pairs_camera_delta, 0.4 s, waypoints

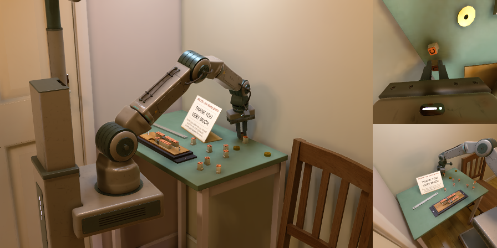R 237 43 2270, 10 86 50, -95 23 -22, 15. Base. Camera 843, 0 -94 -34

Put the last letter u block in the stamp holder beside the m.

position x=+0 y=-6 z=-2 rotation rx=-0.1 ry=-0.2 rz=+0.0 grip=-3 | base forward=+0 left=+0 turn_left=+0.0
